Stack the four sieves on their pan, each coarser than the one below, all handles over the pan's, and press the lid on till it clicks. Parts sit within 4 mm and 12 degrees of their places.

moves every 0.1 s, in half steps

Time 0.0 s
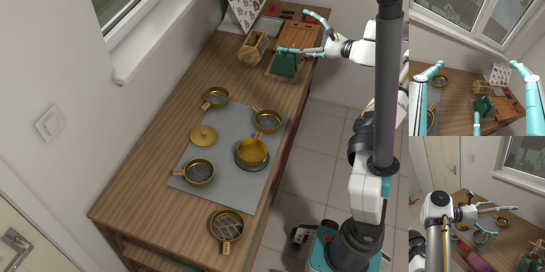C550 R575684519441529576579500561175t500404700i583548700m417548700e691685507

R501498496
R497504492494498499500t500506500i495497500m505497500
R492514485486494498500t500512500i490494500m510494500
R480534473469486494500t500512500i490494500m510494500
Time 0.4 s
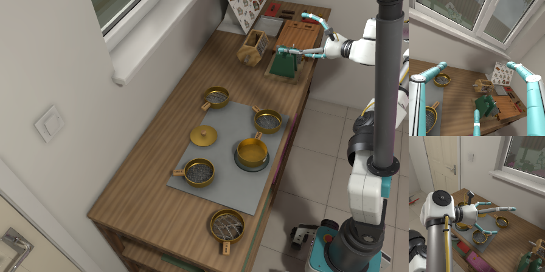C550 R574686518440533573578502563161t500413700i575543700m425543700e691686508

R465558459447478492500t500504500i499500500m501500500
R450576451422468493500t500510502i487493503m513493503
R438582451404462496500t500502500i498499500m502499500
R431574460392462505500t500502499
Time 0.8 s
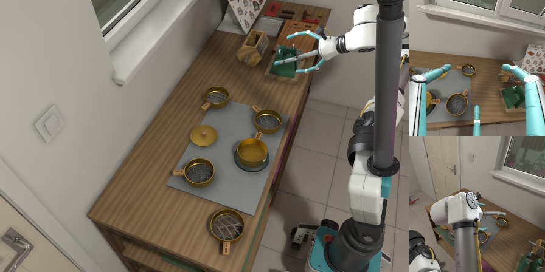C550 R565700509432560542567529569145t500421701i568539701m432539701e685693516

R425562471385464510500t500501499i499499499m501499499
R421546485381470515500t500518502i479488502m521488502
R415530498376476519500t500499500i500500499m500500499
R411512514372484518500
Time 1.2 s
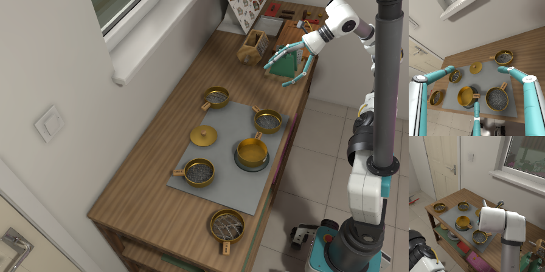C550 R552708503423563485552574543131t500426701i561535701m439535701e673717530

R409498528371490514500t500489498
R416486535381496509500
R428480536400500504500
R443478534421502499500
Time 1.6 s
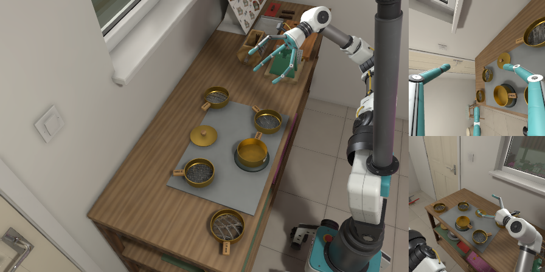C550 R539705506422537449548587490148t500419699i569540699m431540699e666731533

R451478533436502495500
R454478538441504488500e521378483
R447480545440506481500e492380487
R441480548437506477500
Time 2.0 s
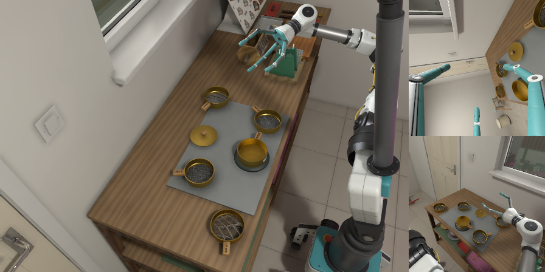C550 R531701512424524440554575461148t500419699i569540699m431540699e670713531

R436482554432506470500
R428482565424510455500
R418492577418514436500
R414510581425518417500
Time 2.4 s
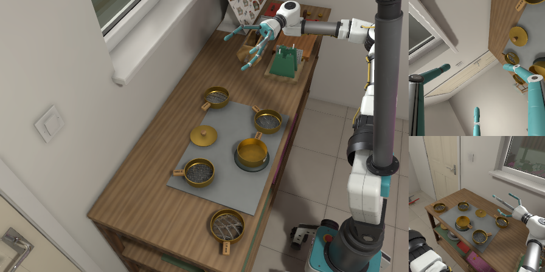C550 R520699524426518435566535434148t500419699i569540699m431540699e658696530

R419530575439524404500
R426552564456530397500
R436570554473536393500
R442590540487542391500e352450459
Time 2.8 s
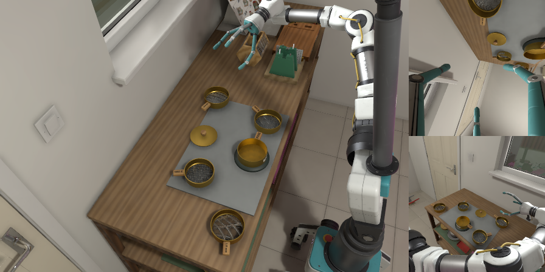C550 R508710536433543439558478421148t500419699i569540699m431540699e634678524

R447608531501548393500e361478468
R452626524515552395500e369498471
R455638516524554400500e367508469
R459642506533554408500e369520469
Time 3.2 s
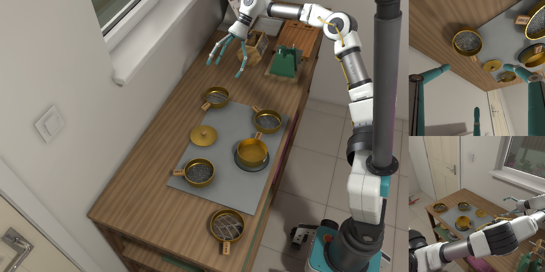C550 R502734541456580460515462409148t500419699i569540699m431540699e612674518

R464640499538552417500e377550485
R470626496538546431500e393572499
R476610497536538445500e408588509
R482596497535532454500e415602514
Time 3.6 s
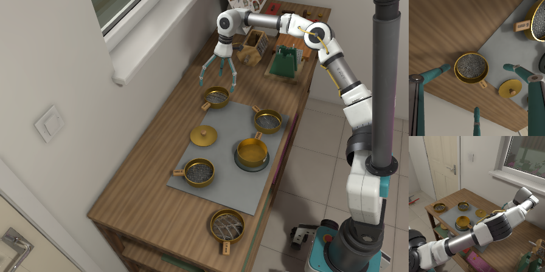C550 R498756542484598485480482404148t500419699i569540699m431540699e595682517

R488580496531526464500e426604512
R490566499526522471500e434602511
R494540501517516482500e453578505
Re467548501
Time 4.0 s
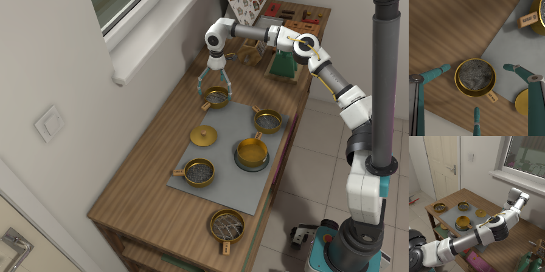C550 R497766543499600499468498405148t500419699i569540699m431540699e586696519

R502504498505504497500
hold
hold
hold
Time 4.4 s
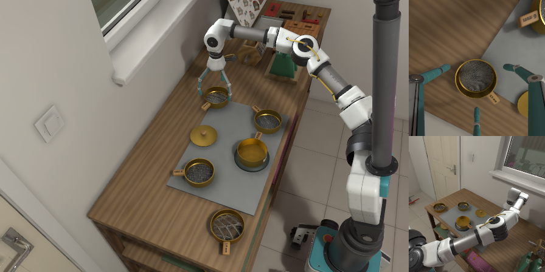C550 R497767543500600500467500406148t500419699i569540699m431540699e585698519

hold
hold
R503494494
R503494492
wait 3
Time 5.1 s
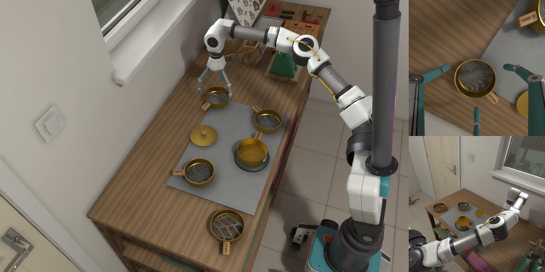C550 R497766543500600500467500406148t500419699i569540699m431540699e585698519

hold
R503494496
R504486499
R506476499500498502500
R510464499501498504500
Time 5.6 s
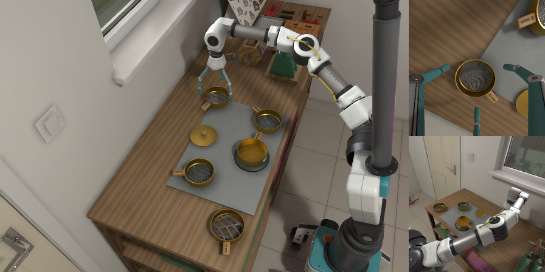C550 R498765543499600500467500405148t500419699i569540699m431540699e585697519

R516452498501498506500e516476502
R522440499501500506500e524466501
R526430500499500508500e531460498
R531424498499500508500e536458499
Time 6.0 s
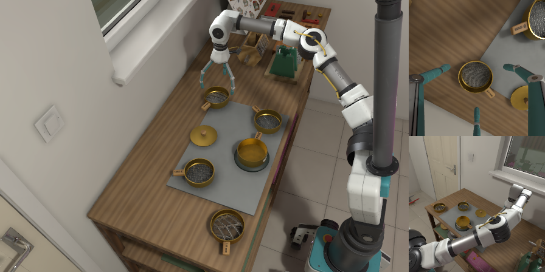C550 R501755543496600500468499405148t500419699i569540699m431540699e590691519

R536416499499500510500e546452501
R547406497499500510500e555446498
R555402496496502512500e563444497
R559404494494502513500e571446498
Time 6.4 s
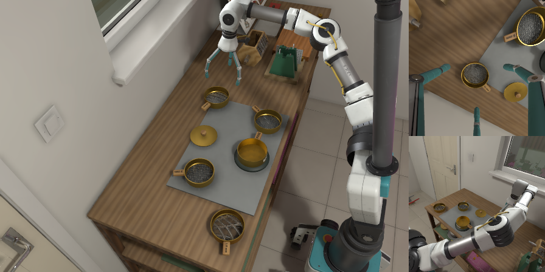C550 R507741543489599499468496405148t500419699i569540699m431540699e600681519

R568404491492502513500e581448497
R574404488490502515500e590450495
R581406483488504516500e594452493
R583412482486504516500e600458490
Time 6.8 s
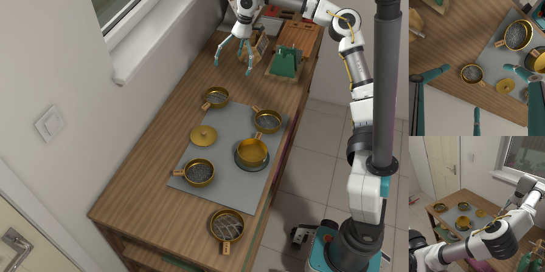C550 R519726541481598494467488406148t500419699i569540699m431540699e615672518

R588416476483504518500e606466491
R591420472479504519500e608474491
R591428469477504521500e610482491
R590434464475504521500e611490489
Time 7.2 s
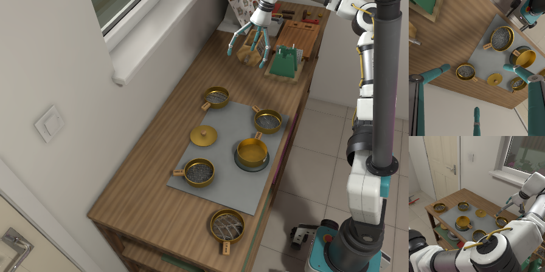C550 R532713537469594484467474409148t500419699i569540699m431540699e634666515

R588438460473504522500e611498489
R585444458473502522500e606506491
R581448455470502524500e604516493
R577454452470500524500e598522494
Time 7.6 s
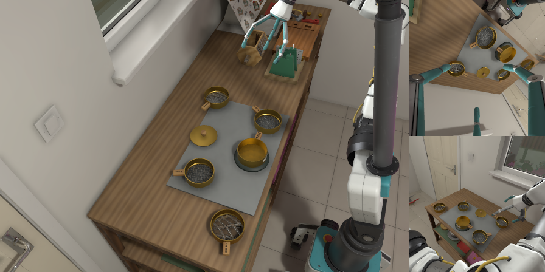C550 R545704529457585471470456415148t500419699i569540699m431540699e653666513

R572458450468498524500e592530495
R566460451468496524500e583534496
R560464450471496522500e577538497
R553466451471496522500e569540498
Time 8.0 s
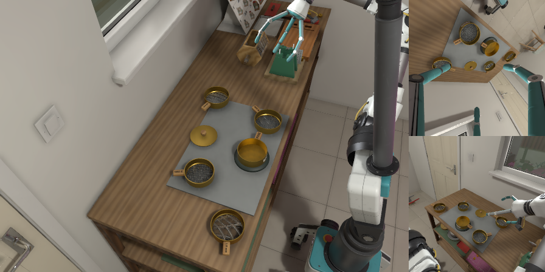C550 R555697521446572457478439424148t500419699i569540699m431540699e669670511

R549470452471496520500e563540499
R543472456473494518500e554540502
R538474459475494517500e546540503
R534476462477494517500e538538503
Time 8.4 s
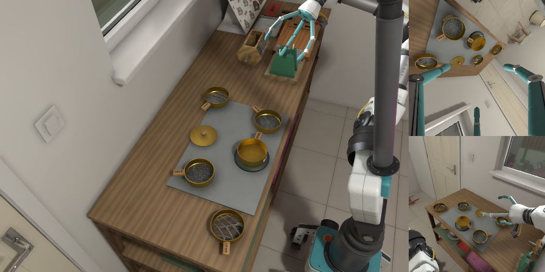C550 R561692513440559445488426434148t500419699i569540699m431540699e679676510

R529478466480494515500e532536504
R524480471484494512500e525532506
R520484475486496510500e519528507
R515488480491496507500e513522506
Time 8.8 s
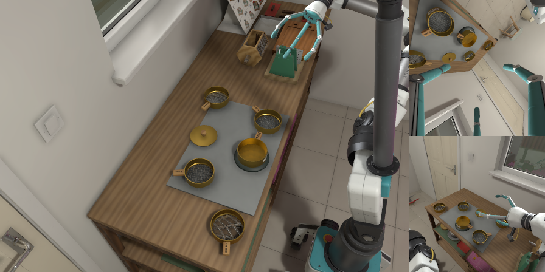C550 R565688509438549439495420441148t500419699i569540699m431540699e684681510

R510492485493498505500e507516505
hold
R503496492
hold
hold
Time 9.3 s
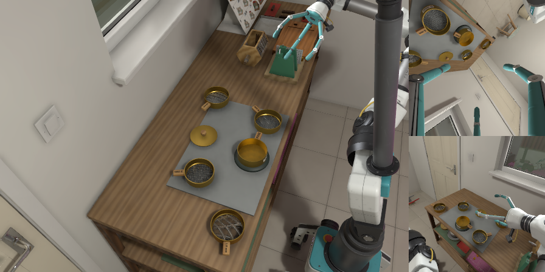C550 R566688507438547437496418443148t500419699i569540699m431540699e686683510

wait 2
R502500500
R505508507e500516512
R510520516502502498500e503530519
R514536526502504498500e507544523
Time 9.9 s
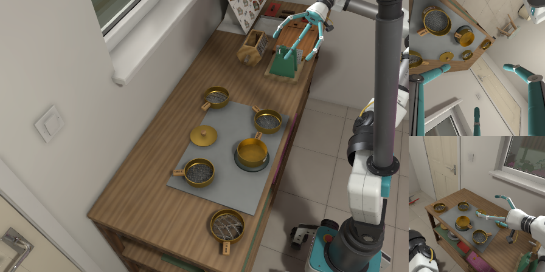C550 R566689509438547438496418442148t500419699i569540699m431540699e686684510

R515552536503506496500e506558529
R514566544505506495500e505572535
R511582550505506493500e500584540
R505598553507506491500e494596546
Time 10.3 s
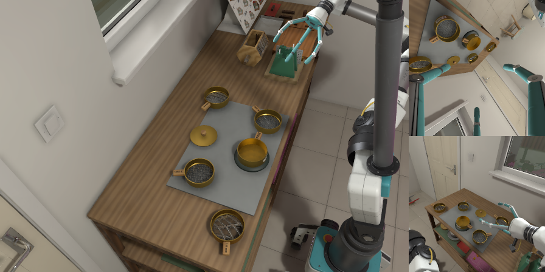C550 R569699516437550441492420441148t500419699i569540699m431540699e688694515

R494612554510506489500e481600550
R479624550512504488500e466604554
R463632545514504484500e449608557
R446636539517502482500e435606557
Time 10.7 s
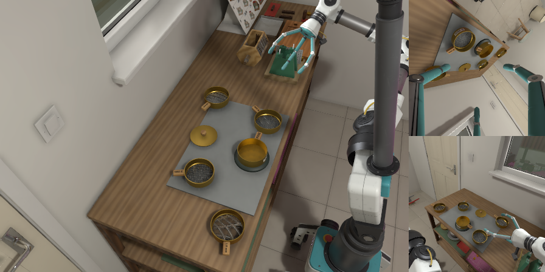C550 R567716524438555444487423438148t500419699i569540699m431540699e684711523

R429636530521502481500e419598557
R410630522525500479500e399590554
R395620513529498478500e383578554
R383606510535498479500e368558548
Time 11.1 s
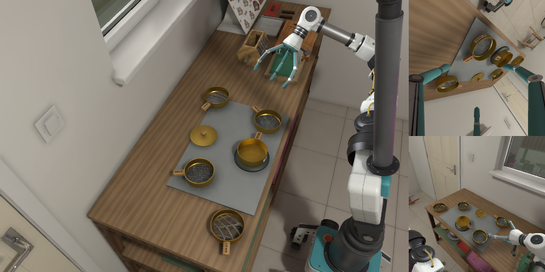C550 R554742531445569452478433429148t500419699i569540699m431540699e670726532

R376588507539498479500e367538538
R372568504545500480500e358516530
R370548502551500483500e364498521
R372528504555502486500e365482513
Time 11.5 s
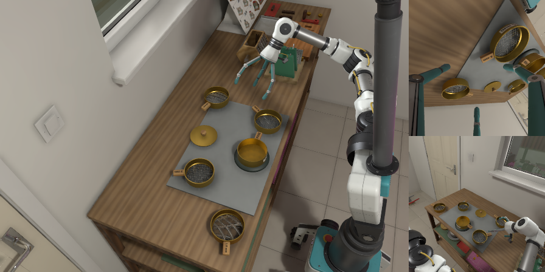C550 R534757533455584469472454416148t500419699i569540699m431540699e647730538

R380506507556504490500e374468504
R387488510556504492500e383460498
R397472512555506496500e390452492
R409460511551506497500e405452488
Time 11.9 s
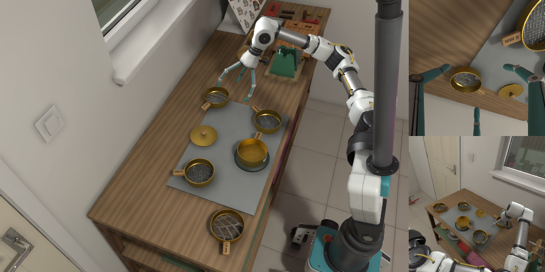C550 R515758537460592497469483406148t500419699i569540699m431540699e627724538

R420452511547506499500e419450485
R434448511542506502500e434450483
R449450507536506503500
R463460505528504502500
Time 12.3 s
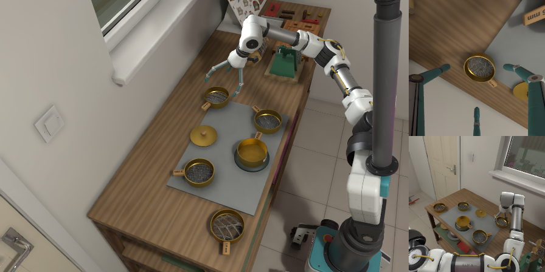C550 R503750541460590520466506406148t500419699i569540699m431540699e615716536

R475472503518502503500
R486482502510502501500
R496490499
hold
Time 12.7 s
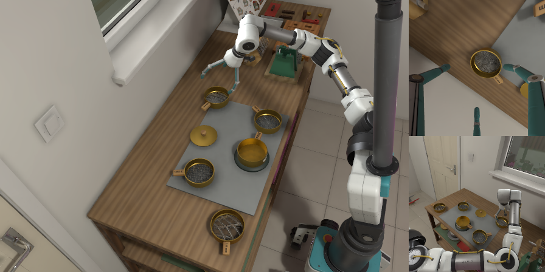C550 R500747542460587528464513407148t500419699i569540699m431540699e612713535

hold
R492520501492500487500
R483544508482500471500
R472568512470500455500
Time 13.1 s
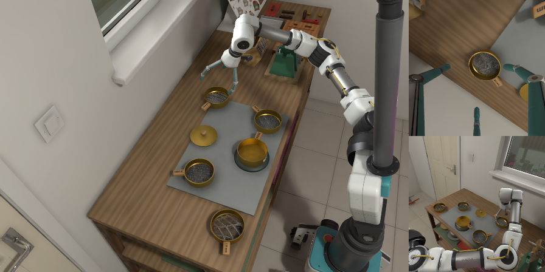C550 R499750543465591525465512407148t500419699i569540699m431540699e608713534

R470580514465500447500
R474576510465500449500
R481568505470500457500
R490552503480500471500
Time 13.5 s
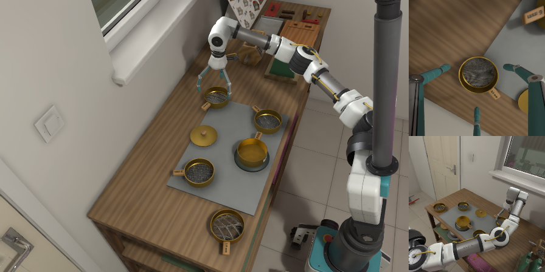C550 R496763544493600505467503405148t500419699i569540699m431540699e587714525

R498528500490500484500
R502510498497500493500
hold
hold
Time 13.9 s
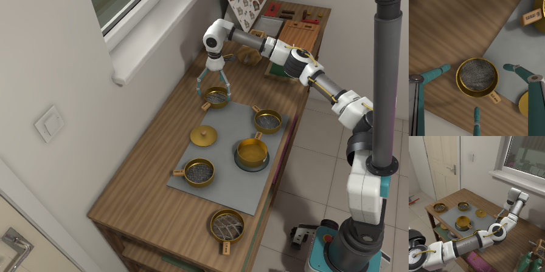C550 R496767544500600500468500405148t500419699i569540699m431540699e581715521

hold
R503520496498500498500t500501500
R505542495499500496500t500503500i497498500m503498500
R505556495t500509500i492495500m508495500
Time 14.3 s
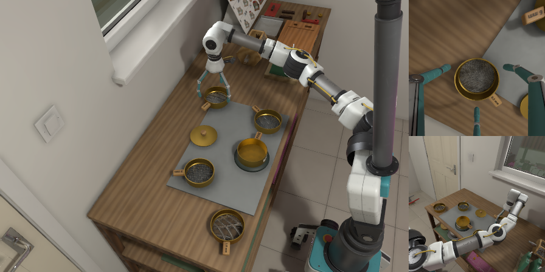C550 R496772544501600500468500405144t500422699i568539699m432539699e581716521

R505552497t500512500i489494500m511494500
R503534496t500512500i489494500m511494500
Rt500512500i489494500m511494500
Rt500512500i489494500m501499500
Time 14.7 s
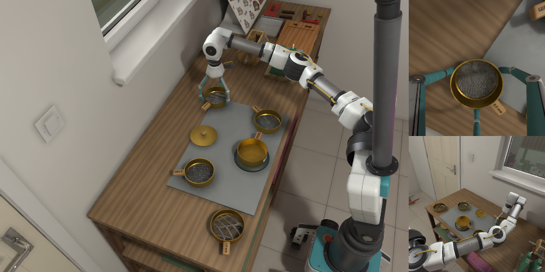C550 R497777544502600500468500405118t500435699i556532699m443533699e582719522

Rt500509501i489493501m512493501
Rt500522500i471483499m531482499
Rt500535497i455473493m549471493
Rt500537496i453473492m549471492
hold
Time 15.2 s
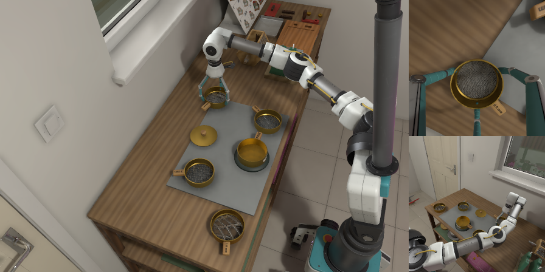C550 R497777544502600500468500405114t500438699i554532699m444533699e582720522

R503492494
R505480491
R509468477500494500500
R518458460500482500500
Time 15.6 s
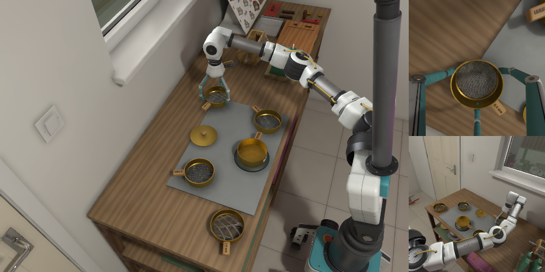C550 R497775542502600499469500405114t500438699i554532699m444534699e582719523

R527454439498464500500
R533456424498444502500
R537458412498422502500
R540460407498402502500
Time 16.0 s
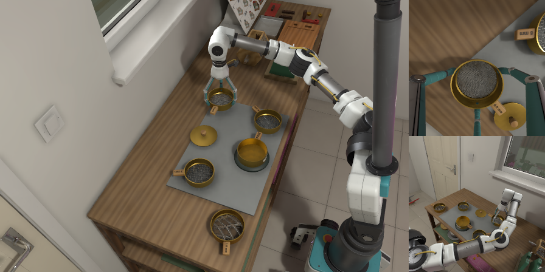C550 R502768530501600500501499400114t500438699i554532699m444534699e588717526

R540460403498390500500
R542462403498384500500e527484512
R542466403498380500500e527476510
R542468403498380502500e523472507
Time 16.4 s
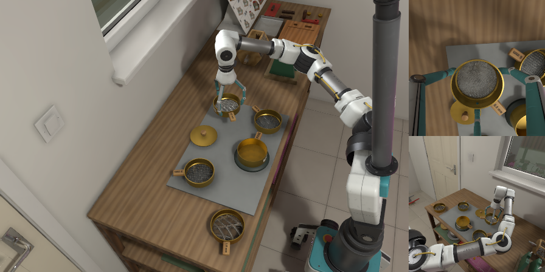C550 R508763515501600500562499422114t500438699i554532699m444534699e592715528

R542470401498378502500e522470505
R543470399498378500500e516474502
R542472401500378500500e506480499
R542474401500380500500e507474497
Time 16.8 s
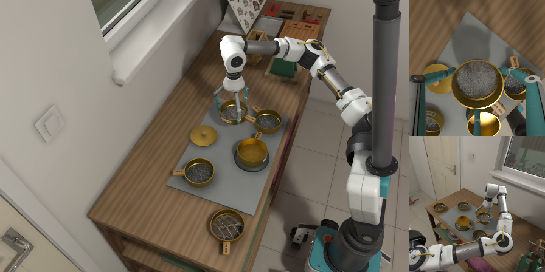C550 R515759499500600500598500479114t500438699i554532699m444534699e595710528

R542474401498380500500e507476497
R543474399498380500500e497480493
R543478399498380500500m548469492e493492495
R542480401500378500500e487494492
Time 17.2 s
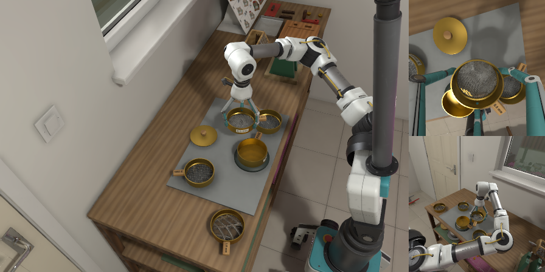C550 R521756483500600500589500545114t500438699i554532699m444534699e595706527

R543482399500378500500e488480488
R542486401500380500500e486476486
R540490403500386500500
R537496412500398500500
